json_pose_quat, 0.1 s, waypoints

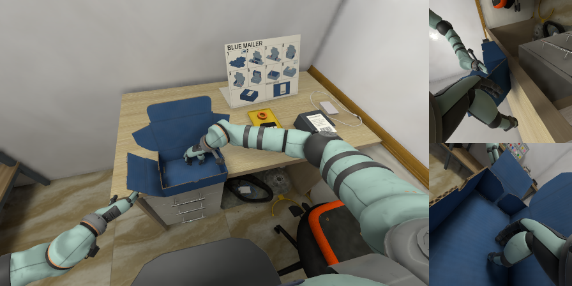R 484 -27 15, 0 0 -100, 25 97 0, 25, tips 13 21 105, 18 58 105, 4 59 105. L 389 220 53, 85 8 -52, -18 98 -13, 54, tips 13 -6 105, 17 -73 106, 4 -73 105. Base. Head -12 47. Camera 120 -15 620, 59 -14 -80, -21 -98 2
{"right": {"position": [0.484, -0.027, 0.015], "rotation": [0.002, 0.127, 0.992, -0.002], "gripper": 0.025, "thumb": [0.013, 0.021, 0.105], "index": [0.018, 0.058, 0.105], "middle": [0.004, 0.059, 0.105]}, "left": {"position": [0.389, 0.220, 0.053], "rotation": [0.488, -0.110, 0.866, -0.014], "gripper": 0.054, "thumb": [0.013, -0.006, 0.105], "index": [0.017, -0.073, 0.106], "middle": [0.004, -0.073, 0.105]}, "base": [0.000, 0.000, 0.000], "head": [-0.209, 0.819]}

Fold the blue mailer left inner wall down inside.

{"right": {"position": [0.482, -0.028, 0.004], "rotation": [0.001, 0.126, 0.992, -0.001], "gripper": 0.029, "thumb": [0.013, 0.019, 0.105], "index": [0.018, 0.063, 0.106], "middle": [0.003, 0.062, 0.106]}, "left": {"position": [0.399, 0.206, 0.066], "rotation": [0.443, -0.121, 0.887, -0.055], "gripper": 0.055, "thumb": [0.013, -0.006, 0.104], "index": [0.018, -0.074, 0.105], "middle": [0.003, -0.073, 0.105]}, "head": [-0.198, 0.814]}
